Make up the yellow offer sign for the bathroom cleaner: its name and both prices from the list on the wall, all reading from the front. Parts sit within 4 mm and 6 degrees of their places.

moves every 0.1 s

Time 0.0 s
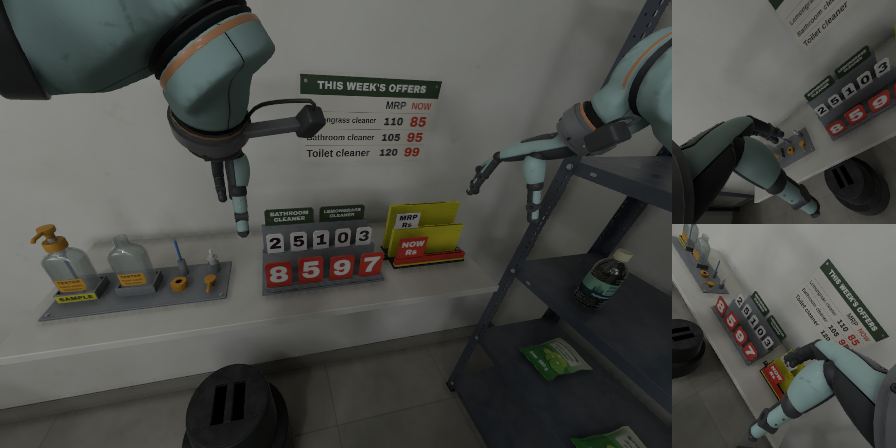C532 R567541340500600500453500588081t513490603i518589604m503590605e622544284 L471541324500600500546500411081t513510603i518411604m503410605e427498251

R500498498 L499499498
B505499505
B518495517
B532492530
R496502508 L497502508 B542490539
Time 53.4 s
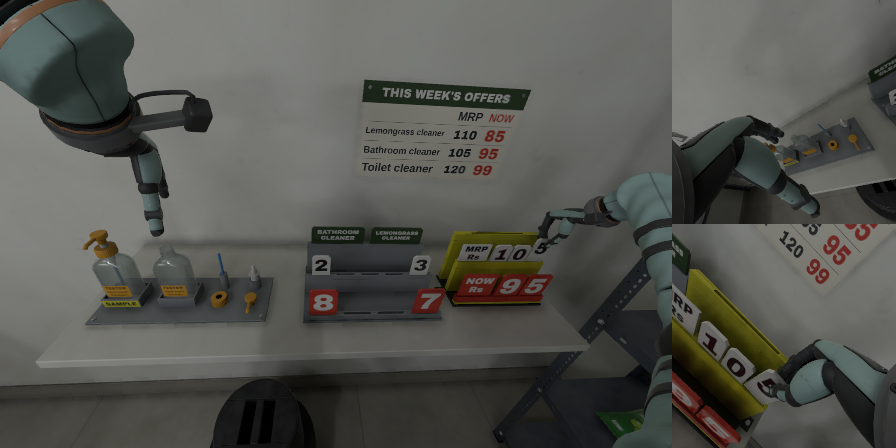C532 R635586381492600501488498599000t513532604i518545605m503545605e617566294 L448541322500600500546500411081t513510603i518411604m503410605e410500243

R498502499500500497500
R496502498501500495500
R496502497501500495500
R497503497500500496500
R497503498
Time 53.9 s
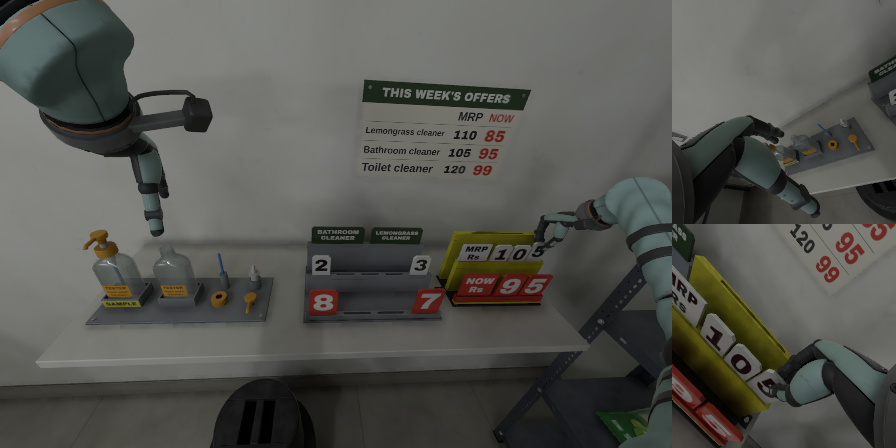C532 R634589381500600501488499599000t513532604i518545605m503545605e618568292 L448541322500600500546500411081t513510603i518411604m503410605e410500243

R498503498500500499500
R499504498
hold
R499499498
hold
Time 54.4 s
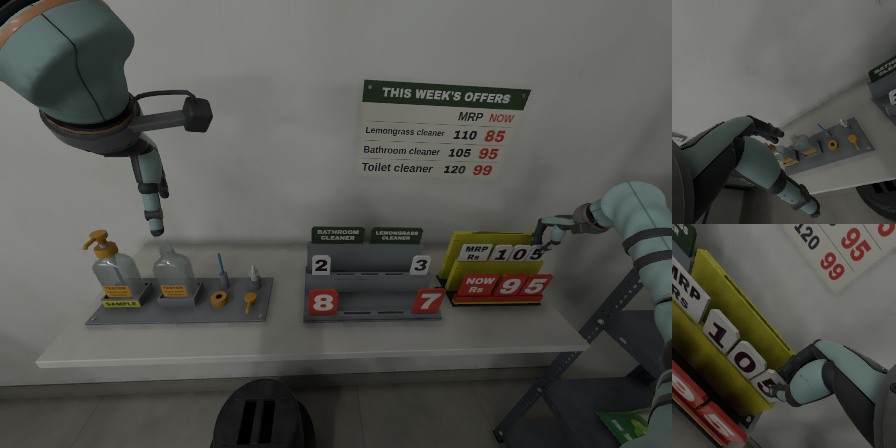C532 R633591381500600501488499599000t513532604i518545605m503545605e618570291 L448541322500600500546500411081t513510603i518411604m503410605e410500243

hold
R500499497t500508497i499495498m500497499
R500499495t500502499i500499499m500499499
Rt500499500i500501500m500501500
R500498497t500498500i500501500m500501500
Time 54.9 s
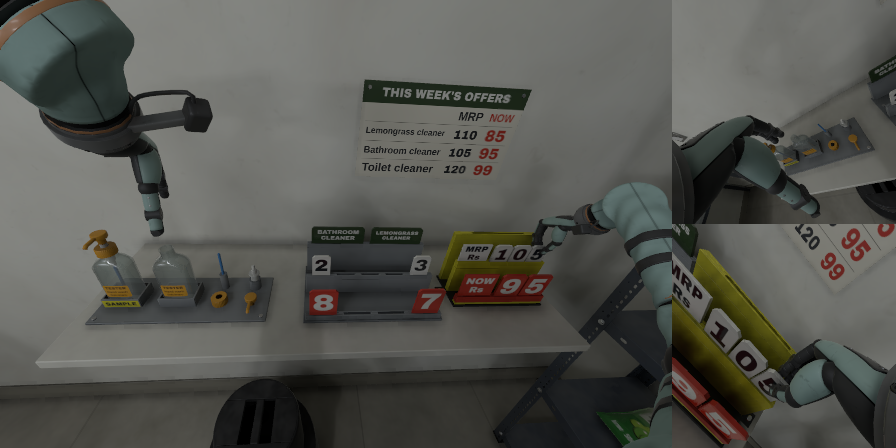C532 R634591380500600501487499599003t513531604i518547606m503547606e619570290 L448541322500600500546500411081t513510603i518411604m503410605e410500243

Rt500497500i500501500m500501500
Rt500497500i500502500m500502500
Rt500495500i500505499m500506499
Rt500497500i500505499m500506499
Ri500503500
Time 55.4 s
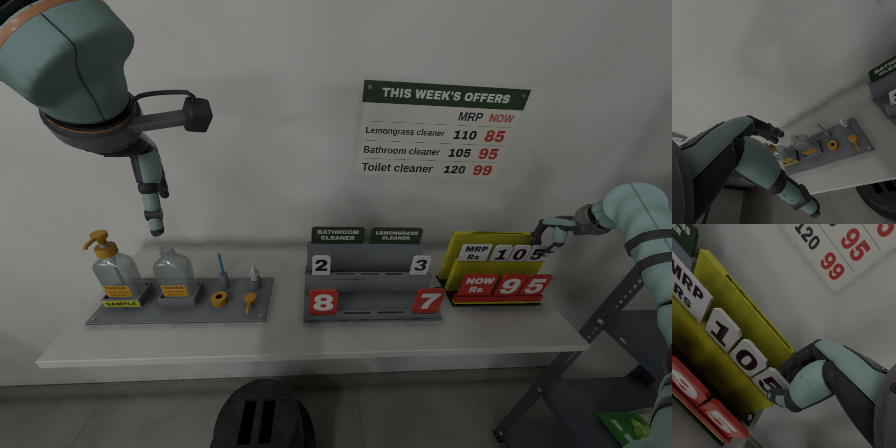C532 R634591380500600501488499599014t513527604i518553605m503553605e619570290 L448541322500600500546500411081t513510603i518411604m503410605e410500243

R499495498m500501500
R499485498
R497478499
R489479500
R478483500t500496500i500504500m500504500
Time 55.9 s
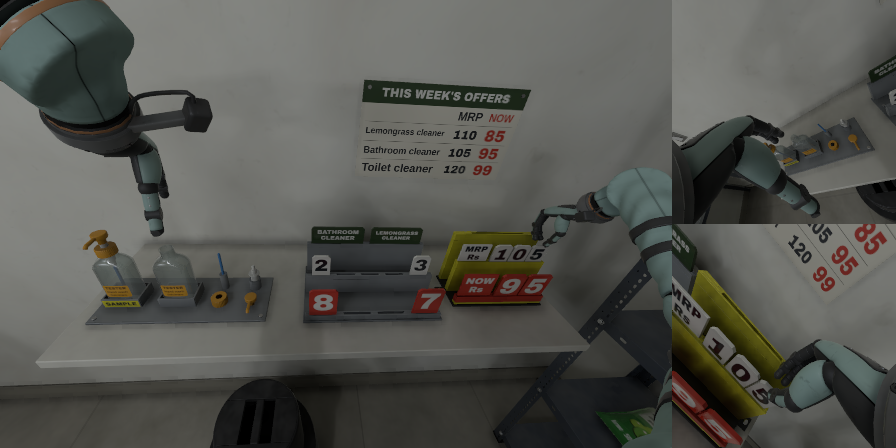C532 R630583380500600501488499599015t513526604i518553605m503553605e619566291 L448541322500600500546500411081t513510603i518411604m503410605e410500243

R465487502500501500500
R455492503i500503500m500503500
R451495503
R450495504
R449496504
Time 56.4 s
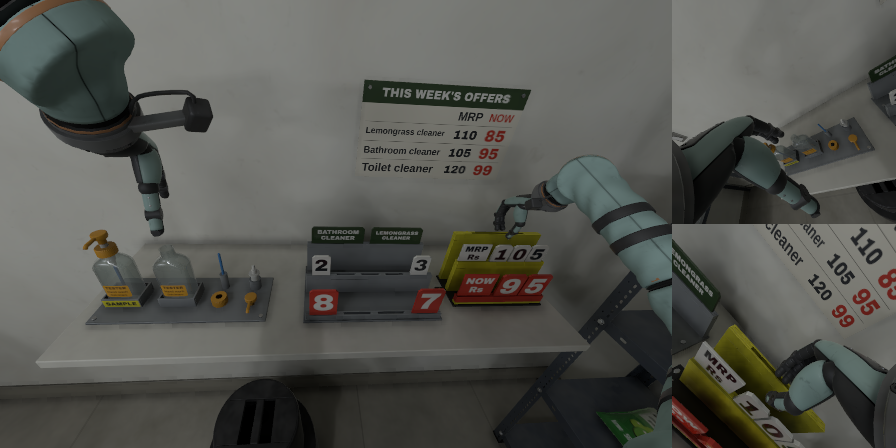C532 R605580383501600501489499599022t513523604i518557605m503557605e619564292 L448541322500600500546500411081t513510603i518411604m503410605e411500243

R449496503500501501500
R449496503e492490513
R449497504e489493516
R449498504
R449498504500501501500
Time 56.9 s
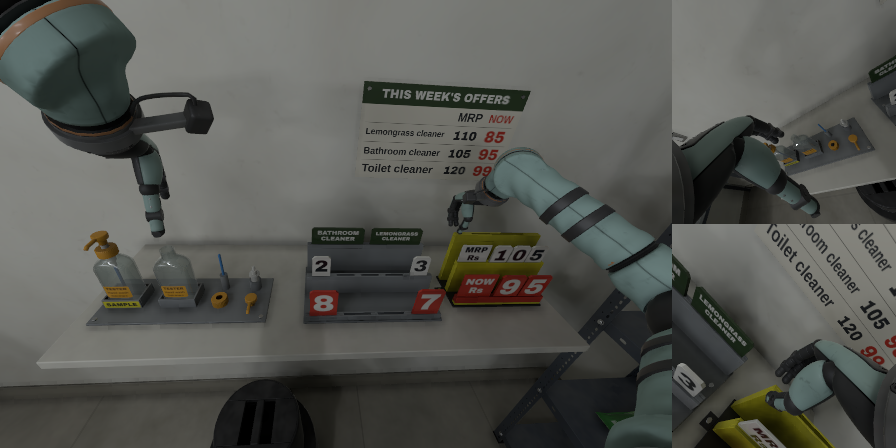C531 R577580386501600500490500600022t513523604i518557605m503557605e614559299 L448542323500600500546500411081t513510603i518411604m503410605e411500243

R449498504
R449497504
R449498504e472512528
R449498504e468515528
R449498504501501500500
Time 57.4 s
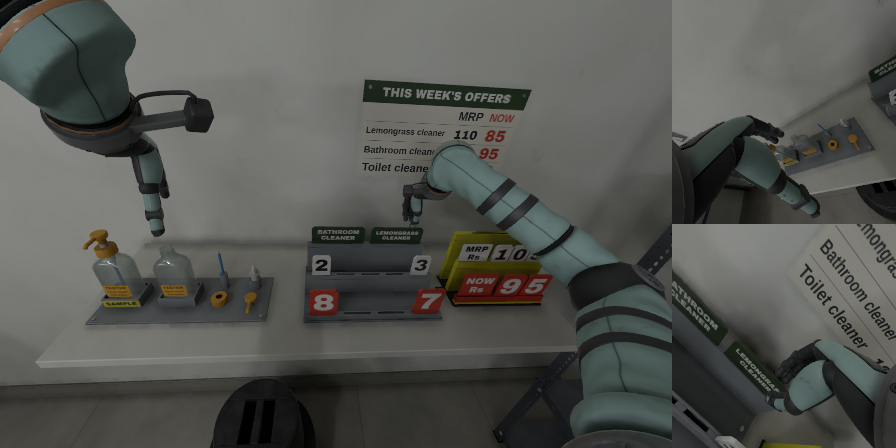C532 R552580388501600500491500600022t513523604i518557605m503557605e601561313 L448541322500600500546500411081t513510603i518411604m503410605e411500243

R450499504
R450500503
R450500503500500501500
R450501504500501501500
R452502503
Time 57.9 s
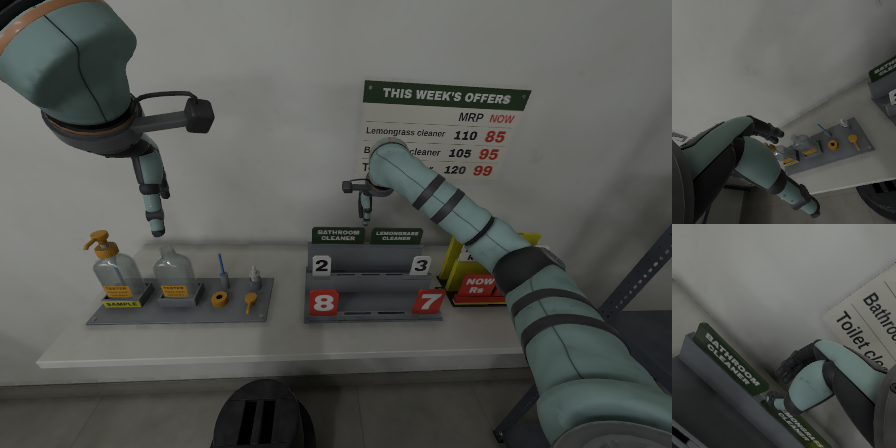C532 R524581392500600500493500600022t513523604i518557605m503557605e580565325 L448541322500600500546500411081t513510603i518411604m503410605e411500243

R459503502
R468504501
R481506500
R491506499
R497503499
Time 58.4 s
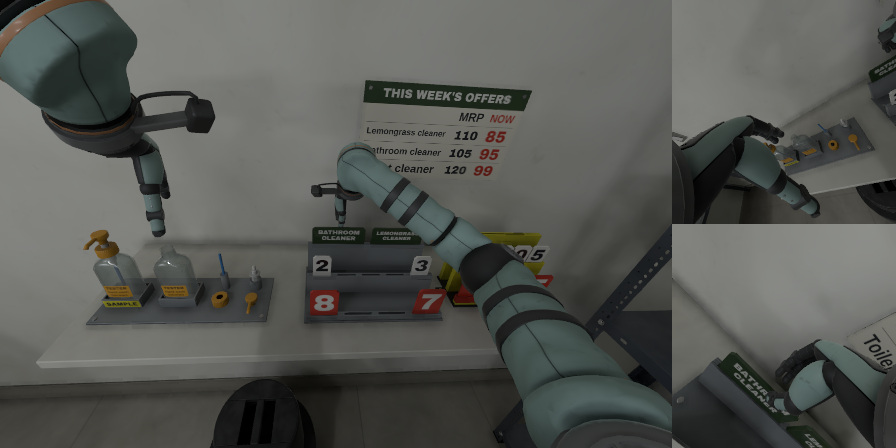C532 R509585393500600500493500600022t513523604i518557605m503557605e568566328 L448541322500600500546500411081t513510603i518411604m503410605e411500243

hold
hold
hold
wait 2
R501497498
hold
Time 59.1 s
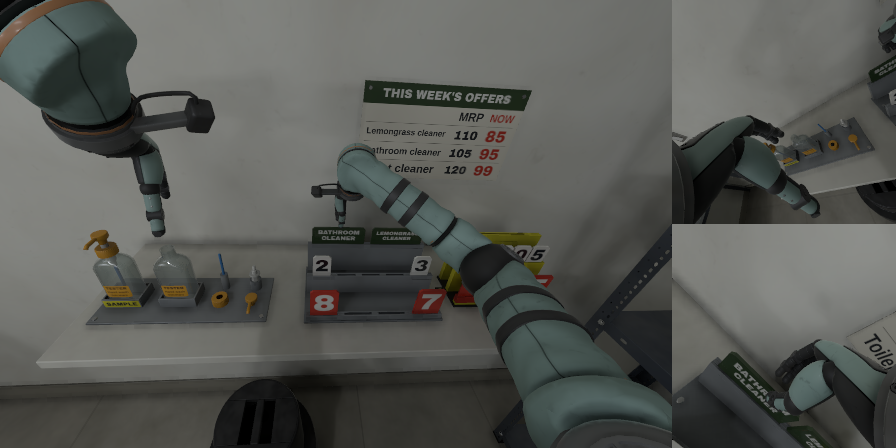C532 R509585393500600500493500600022t513523604i518557605m503557605e568567328 L448541322500600500546500411081t513510603i518411604m503410605e411500243

hold
R500506498i500499500m500499500
R500513498t500502500i500498500
R500513498t501506499i500495499m500498500
R500511498t500504500i500495500m500496500
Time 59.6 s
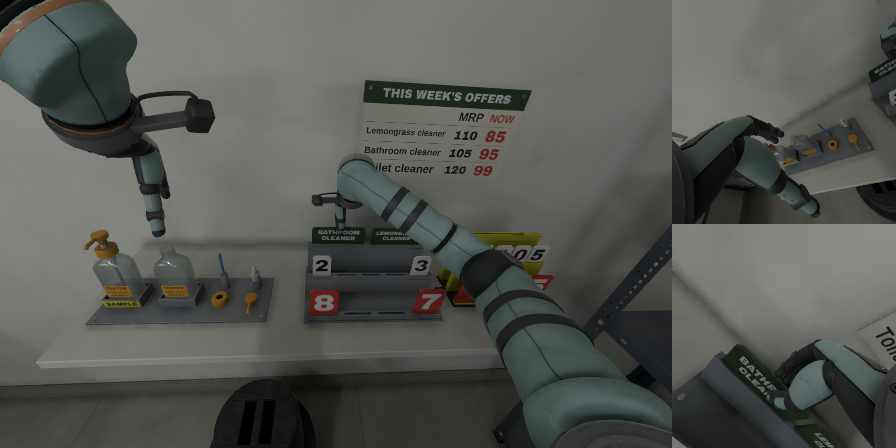C532 R509591393500600500493500600016t513526604i518553605m503555605e569569328 L448541322500600500546500411081t513510603i518411604m503410605e411500243

R500508498i500495500m500495500
R500503498t500501501i500496500m500495500
R500500498t500502501i500495500m500495500
Rt500503500i500495500m500495500
Rt500505500i500495500m500495500
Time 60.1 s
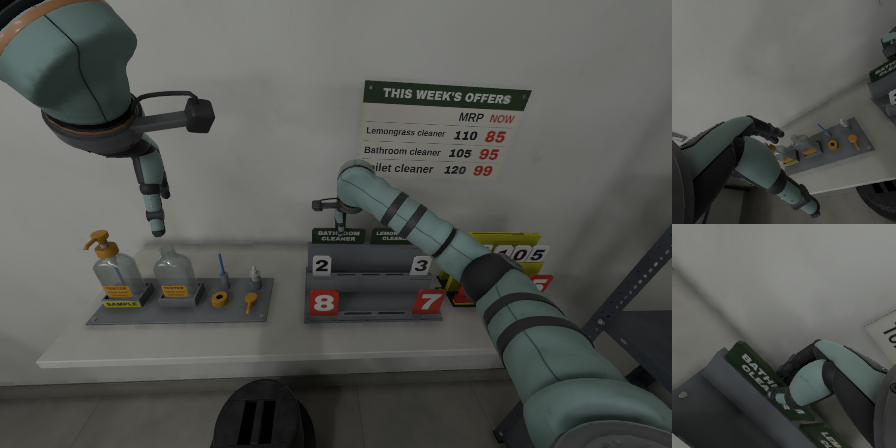C532 R509593393500600500493500600006t513529605i518547606m503548605e569570327 L448541322500600500546500411081t513510603i518411604m503410605e411500243

Rt500505500i500495500m500495500
Rt500505500i500500499m500497500
Rt500503499i500497499m500499500
Rt501508497i499495498m500498499
Rt501511495i499491497m501497497
hold
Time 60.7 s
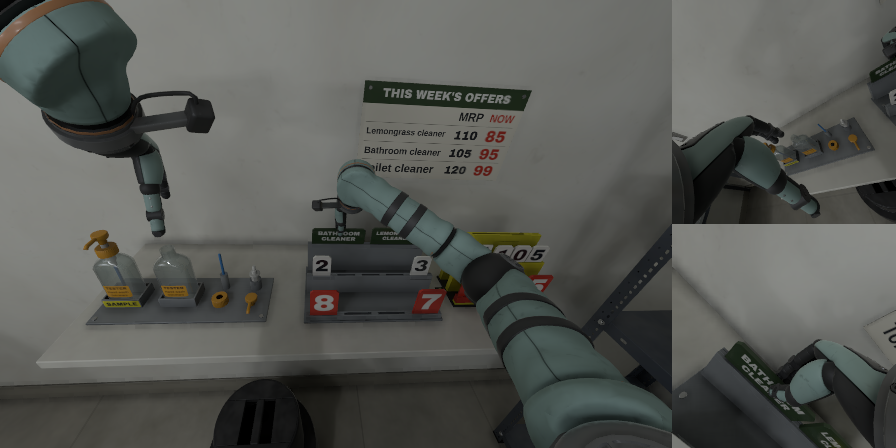C532 R509593393500600500493500600001t513532604i518545606m503546605e569570327 L448541322500600500546500411081t513510603i518411604m503410605e411500243

R499493498t501512496i499491497m500495498
R499487498
R500483498
R500480497
R502479490
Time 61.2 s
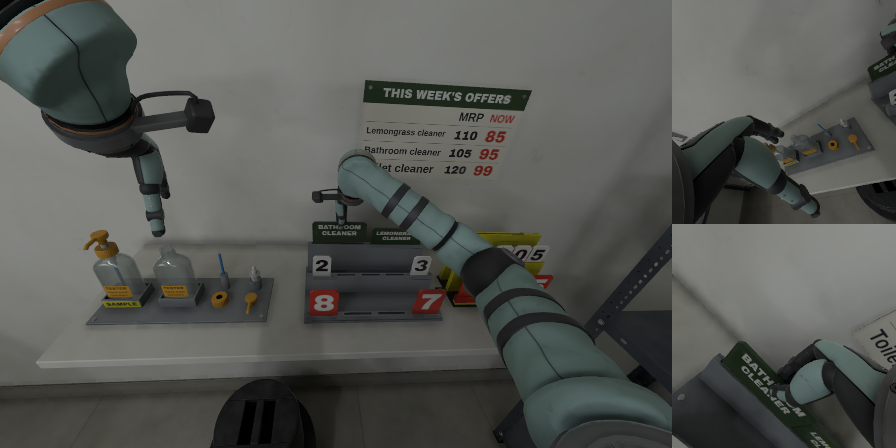C532 R510587393500600500493500600000t513532604i517545606m503545605e569568328 L448541322500600500546500411081t513510603i518411604m503410605e411500243

R507478483500500501500
R522476481
R536476483500500501500
R546480488500501502500
R551485493
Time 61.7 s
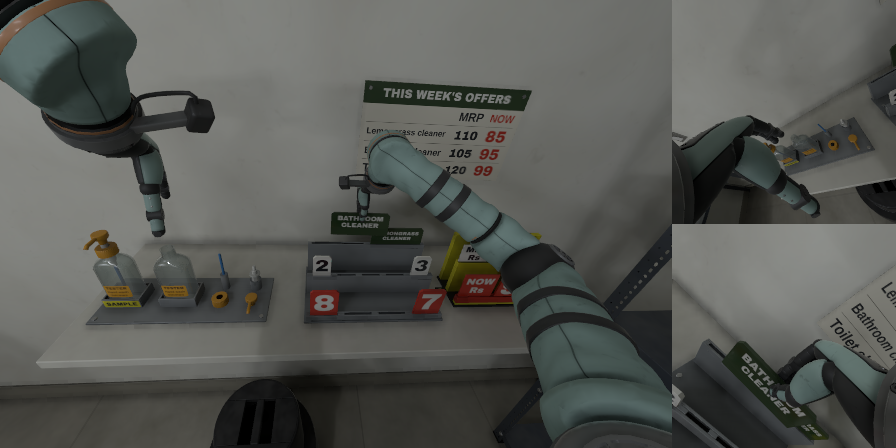C532 R524576385498600501494499600000t513532604i517545606m503545605e584562324 L448541322500600500546500411081t513510603i518411604m503410605e411500243

R552488497500500501500e536494481
R552489499500500501500e533495480
R552490500500500501500e530494479
R552490501500500501500
R553491501500500501500
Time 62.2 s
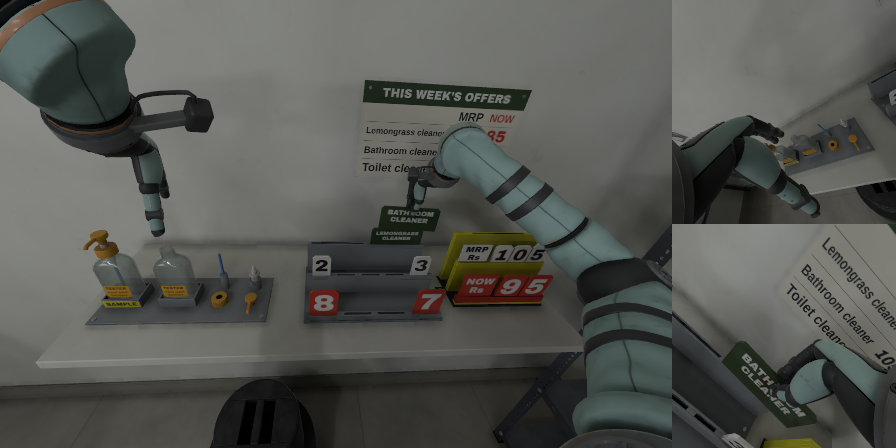C532 R553571385495600501493498600000t513532604i517545606m503545605e603558311 L448541322500600500546500411081t513510603i518411604m503410605e411500243

R553493501
R552493502501500501500e517498482
R552493503e513503485
R552494503500501501500e509503489
R552495503e505505494
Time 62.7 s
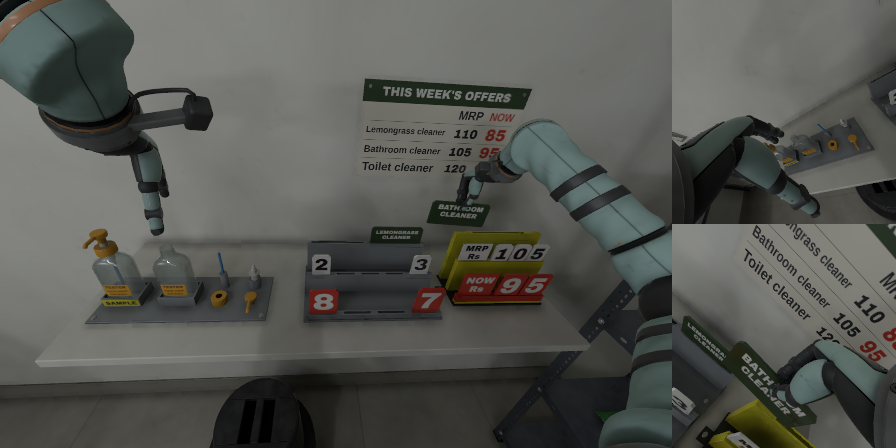C532 R583567387492600502493498600000t513532604i517545606m503545605e613556301 L448541322500600500546500411081t513510603i518411604m503410605e411500243

R552497503500500500500e502505498
R550499503501500500500
R544500503501501501500
R535502502t500511496i500491496
R522505501
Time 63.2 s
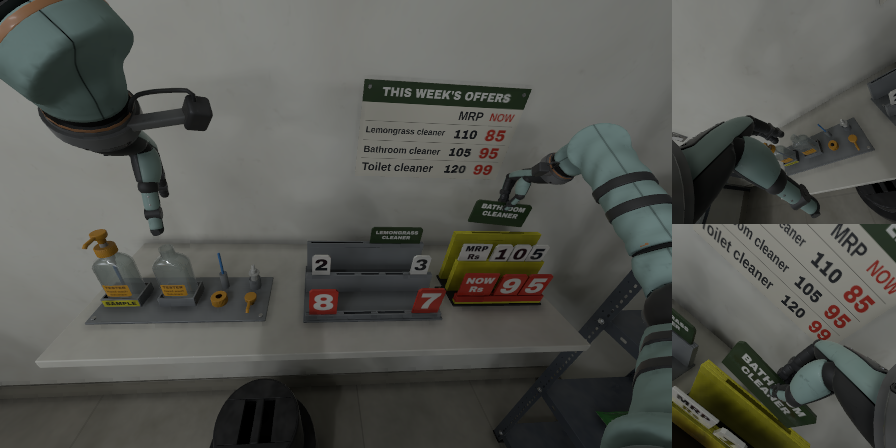C532 R608567390489599503494496600000t513532604i517544606m503545605e613557300 L448541322500600500546500411081t513510603i518411604m503410605e410500243

R511507500
hold
R500499498
hold
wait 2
R499499498
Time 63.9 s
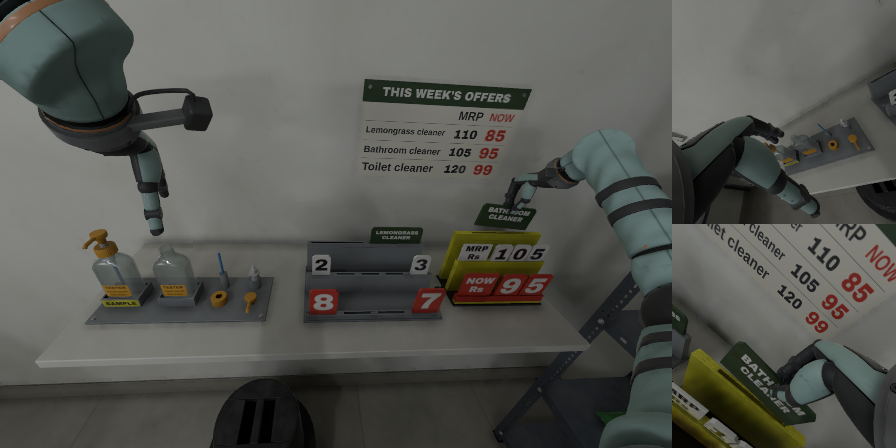C532 R611569390490599503494497600000t512531604i517544605m503545605e613558300 L448541322500600500546500411081t513510603i518411604m503410605e411500243

R499501499500499501500
R500502500
R500503500500499501500
R500503498
R500503498
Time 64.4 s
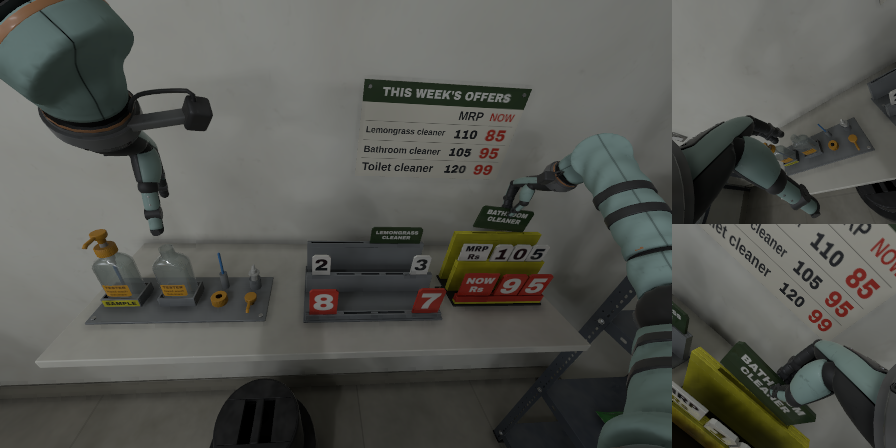C532 R612571391488599502493497600000t512531604i517544605m503545605e613560301 L448541322500600500546500411081t513510603i518411604m503410605e411500243

R500503498
R500503498
R502502498
R504500498
R504500498500500499500
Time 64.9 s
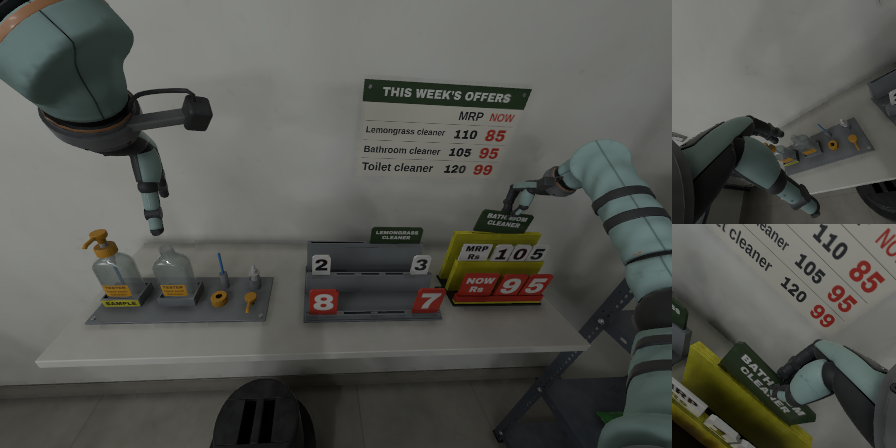C532 R613574391488599502492497600000t512531604i517544605m503545605e613561301 L448541322500600500546500411081t513510603i518411604m503410605e411500243

R500501498500500497500
R497502498500500495500
R496503498501500494500
R496503498501500495500
R497503497500500496500
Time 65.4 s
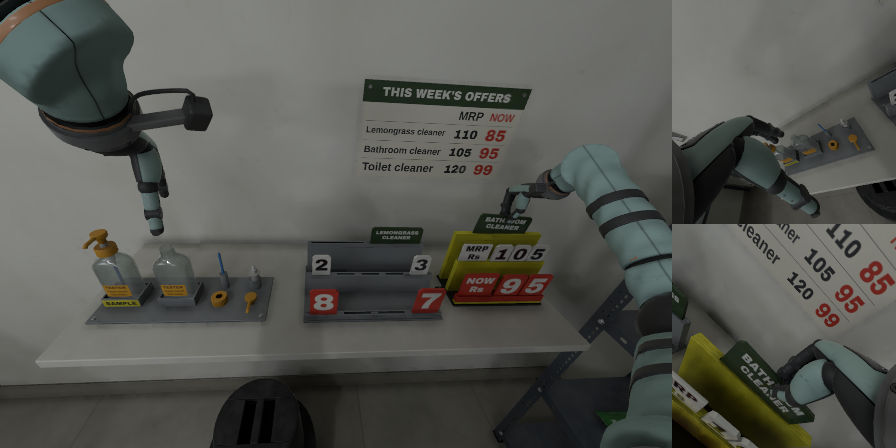C532 R612576391497600503492497600000t512531604i517544605m503545605e614562299 L448541322500600500546500411081t513510603i518411604m503410605e411500243

R497503498
R498503498
R499502498
R499500498
hold
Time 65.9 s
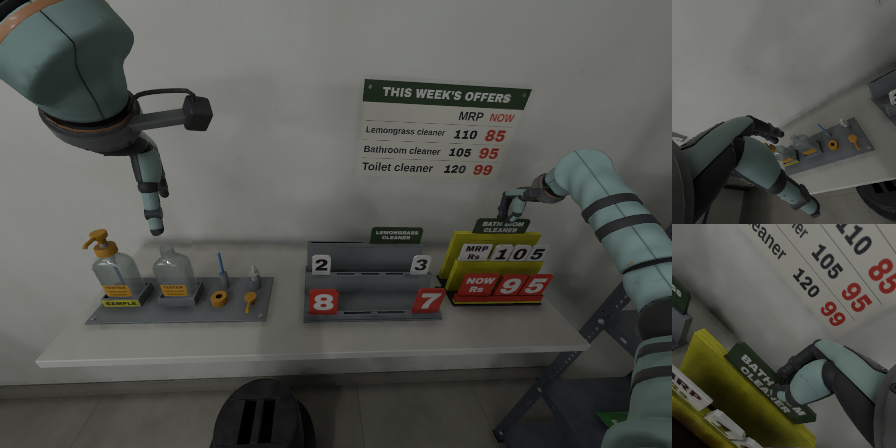C532 R612579391499600503492497600000t512531604i517544605m503545605e614563299 L448541322500600500546500411081t513510603i518411604m503410605e411500243

hold
R500499496t500509497i500494498m501497498
R500499495t500503499i500498499m500499499
Rt500499500i500501500m500501500
Rt500498500m500501500
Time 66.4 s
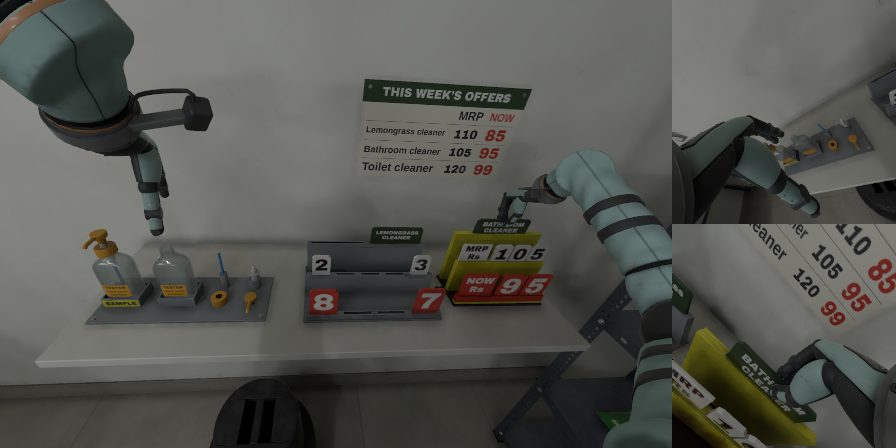C532 R612579390498600503492497600003t512531604i518546606m503546606e615563298 L448541322500600500546500411081t513510603i518411604m503410605e411500243

R499498497t500498500i500501500m500502500
Rt500497500i500502500m500502500
R500498497t500495500i500507500m500507500
Rt500497500i500507499m500506500
R499497498t500501500i500502499m500501500
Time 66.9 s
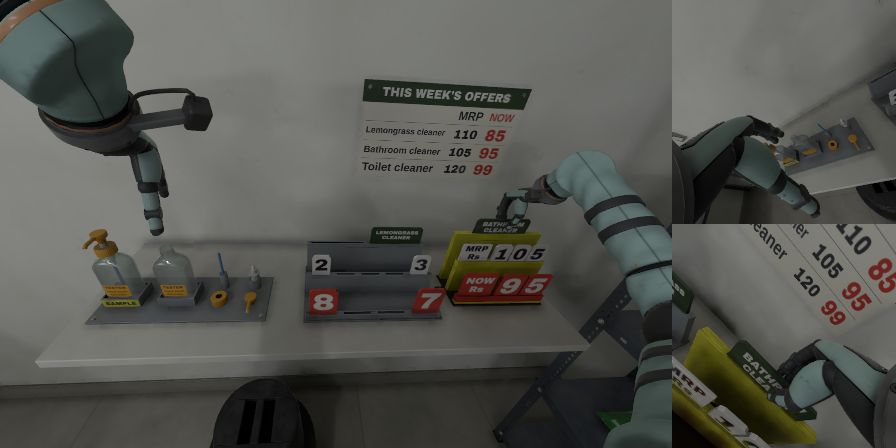C532 R612579390498600503492497600014t512526604i518553605m503553606e615564298 L448541322500600500546500411081t513510603i518411604m503410605e411500243

R499491499t501497500i500504500m500504500
R500482498t501498500i500501500m501501500
R500472495t500492500i500507500m501507500
R499464490t500488500i500511500m500511500
R500465478t500485500i500514500m500514500
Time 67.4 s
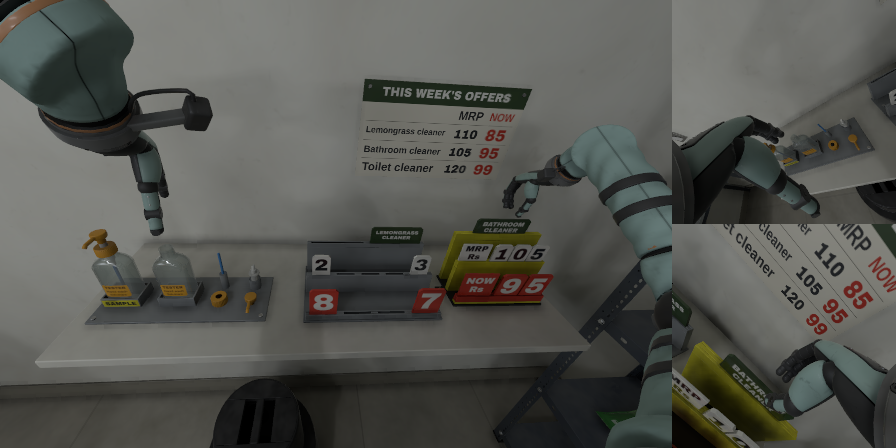C532 R612566387498600503492497600032t513517605i518562605m503562606e615557298 L448541322500600500546500411081t513510603i518411604m503410605e411500242

R501470465t500489500
R502479460i500506500
R502487462
R502492469i500501500
R501495478
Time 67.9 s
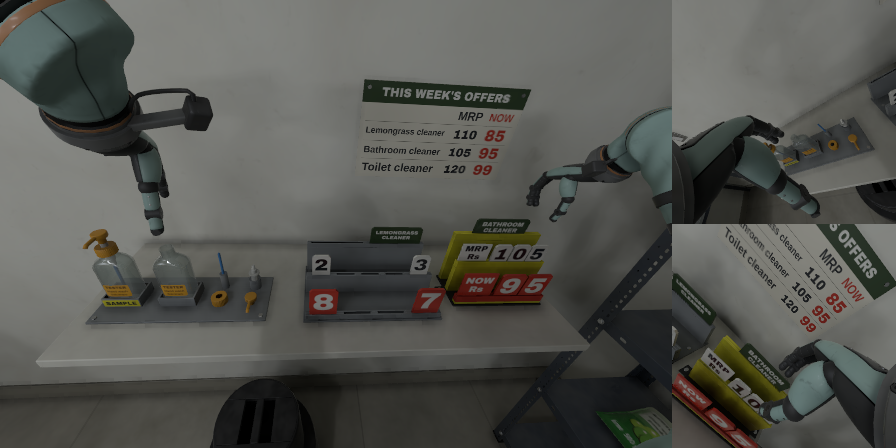C532 R613558369498600503492496600048t512509605i518570605m504569606e621560289 L448541322500600500546500411081t513510603i518411604m503410605e411500243

R500497488
R500497495
hold
hold
hold
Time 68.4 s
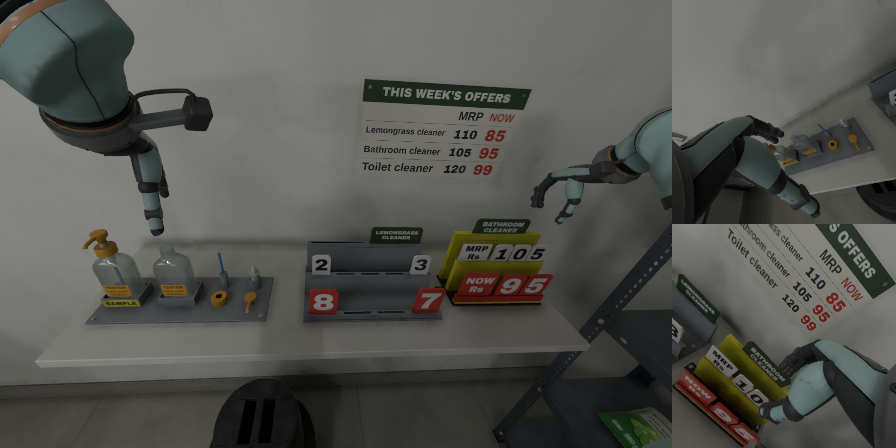C532 R613557367498600503492497600048t512509604i518570605m504569606e622560287 L448541322500600500546500411081t513510603i518411604m503410605e411500243

hold
R499498498
hold
hold
hold
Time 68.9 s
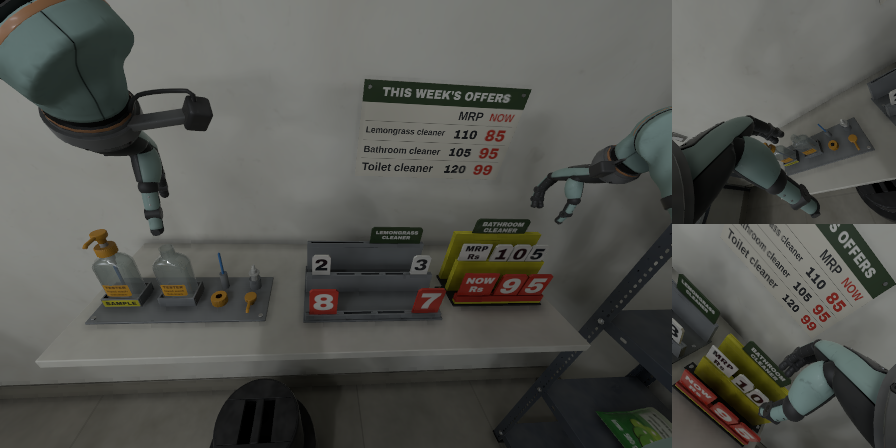C532 R613557367498600503492497600048t512509605i518570605m504569606e622560287 L448541322500600500546500411081t513510603i518411604m503410605e411500243

done
